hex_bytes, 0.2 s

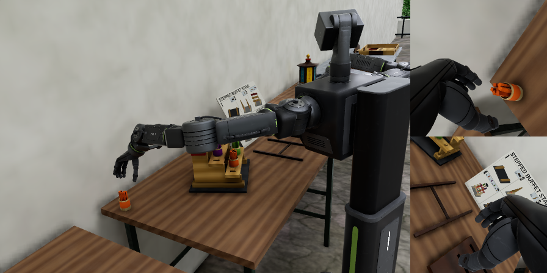R 533 478 1654, 0 100 0, -99 0 15, 54, tips 13 6 104, 18 73 105, 3 73 105, -10 73 102, -24 75 92. L -340 578 1137, -15 96 -23, 78 -2 -62, 55, tips 13 -8 105, 18 -75 106, 3 -75 105, -10 -77 102, -24 -79 90. Base. Camera 728, -3 36 93, 100 9 0

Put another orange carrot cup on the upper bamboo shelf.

8008008008008008005248008008008008008008008008008008008008008008008216BF9327CE74D7503BF8008008008008008008007EF800800800800800800800800800800
